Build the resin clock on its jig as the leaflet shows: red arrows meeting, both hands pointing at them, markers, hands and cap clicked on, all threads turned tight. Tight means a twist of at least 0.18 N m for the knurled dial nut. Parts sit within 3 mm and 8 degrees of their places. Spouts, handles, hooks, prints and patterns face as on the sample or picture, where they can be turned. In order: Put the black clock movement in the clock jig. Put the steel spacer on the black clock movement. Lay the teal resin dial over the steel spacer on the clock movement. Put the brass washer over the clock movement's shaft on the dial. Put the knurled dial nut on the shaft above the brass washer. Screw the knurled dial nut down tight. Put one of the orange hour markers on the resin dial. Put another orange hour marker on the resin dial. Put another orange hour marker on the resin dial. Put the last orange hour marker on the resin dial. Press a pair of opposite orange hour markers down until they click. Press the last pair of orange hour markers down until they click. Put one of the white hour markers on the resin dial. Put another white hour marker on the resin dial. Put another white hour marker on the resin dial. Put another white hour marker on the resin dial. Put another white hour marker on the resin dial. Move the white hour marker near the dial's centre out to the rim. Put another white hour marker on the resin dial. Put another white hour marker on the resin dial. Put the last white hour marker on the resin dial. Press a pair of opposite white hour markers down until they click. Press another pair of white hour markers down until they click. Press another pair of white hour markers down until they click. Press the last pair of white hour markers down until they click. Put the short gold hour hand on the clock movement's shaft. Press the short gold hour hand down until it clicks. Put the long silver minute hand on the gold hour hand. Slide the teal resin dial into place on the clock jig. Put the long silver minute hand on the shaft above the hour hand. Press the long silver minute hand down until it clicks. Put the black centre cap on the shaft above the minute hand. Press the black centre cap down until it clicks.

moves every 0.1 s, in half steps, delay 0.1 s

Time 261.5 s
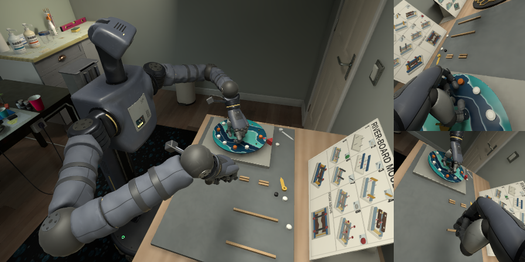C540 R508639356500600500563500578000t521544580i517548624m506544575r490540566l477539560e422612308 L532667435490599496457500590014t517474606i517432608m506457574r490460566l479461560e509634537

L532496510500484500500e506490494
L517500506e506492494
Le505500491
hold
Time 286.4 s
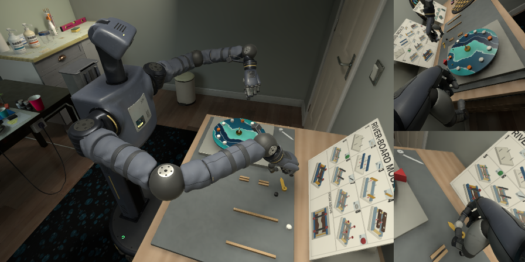C540 R568667390498600510598500519004t517533607i518560608m506544566r490542558l479541553e472617343 L556653498500600500498500600014t518473606i517433607m507457574r490460566l479461560e490624560

R488500616e534496564
R488502616e532492569
R489502614
R489500612
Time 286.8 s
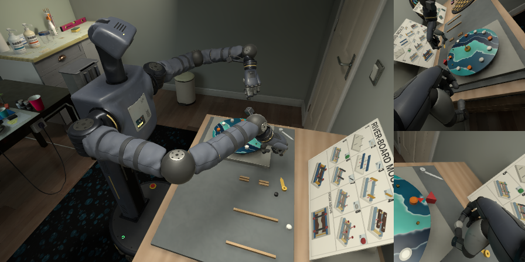C540 R566667418498599510598500519004t517533607i518560608m506544566r490542558l479541553e480614358 L556653498500600500498500600014t518473606i517433607m507457574r490460566l479460560e490623560

R487500611
R487502611
R487504607e518506588
R489506585e510502573
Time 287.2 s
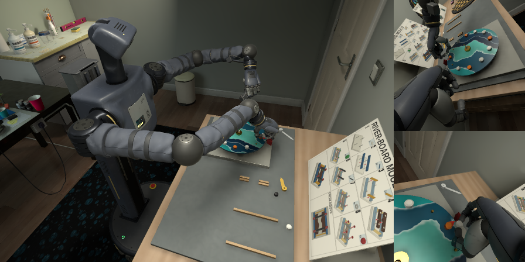C540 R564667442498600510598500519004t517533607i518560608m506544566r490542558l479541553e485614375 L556653498500600500498500600014t518473606i517433607m507457574r490460566l479461560e490623560

R492506556
R496504526
R496502507
hold
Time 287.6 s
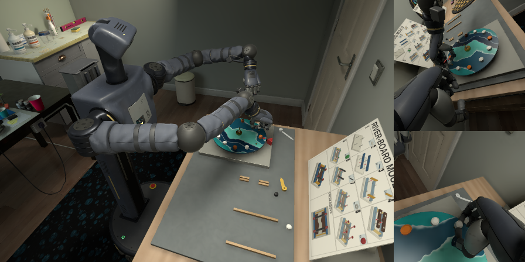C540 R564668452498600510598500519004t517533607i518560608m506544566r490542558l479541553e486614382 L556653498500600500498500600014t518473606i517433607m507457574r490460566l479461560e490623560

hold
hold
hold
R497510497
R499518497e501528504 Le512508489
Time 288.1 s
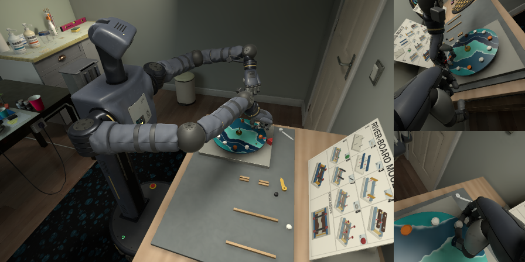C540 R563668452498599510598500519004t517533607i518560608m506544566r490542558l479541553e486615382 L556653498500600500498500600014t518473606i517433607m507457574r490460566l479461560e490623560

R499522497e501534509
R496520499e500530506
R496512501e501520509
hold
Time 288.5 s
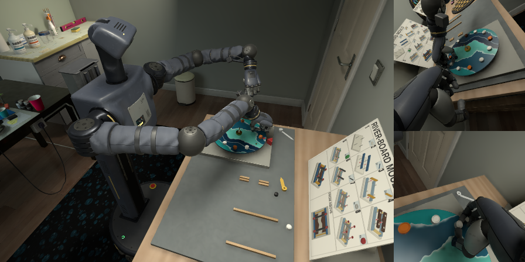C540 R564672452498599510598500519004t517533606i518560608m506544566r490542558l479541553e486619381 L556653498500600500498500600014t518473606i517433607m507457574r490460566l479461560e490624560

hold
hold
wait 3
R496502499
hold
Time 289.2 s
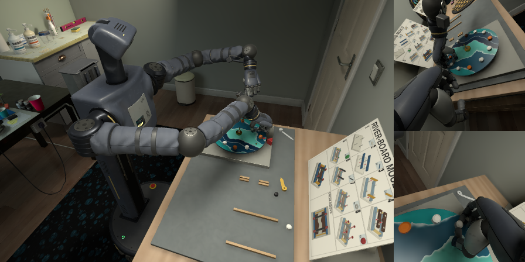C540 R564672452498599510598500519004t517533606i518560608m506544566r490542558l479541553e486619382 L556653498500600500498500600014t518473606i517433607m507457574r490460566l479461560e490624560

hold
Rt500501499i500498499
Rt500500501i500499500
Rt500498500i500502500
